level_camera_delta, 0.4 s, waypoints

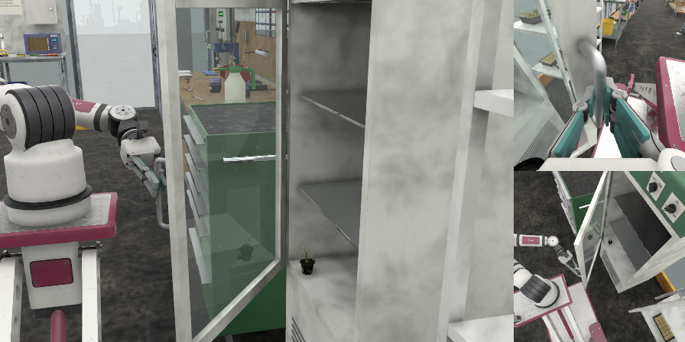R -226 371 1124, 47 43 -77, -85 -1 -53, 11. Camera 814, 0 29 96, 100 1 0

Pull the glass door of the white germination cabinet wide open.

R419499561500494500489
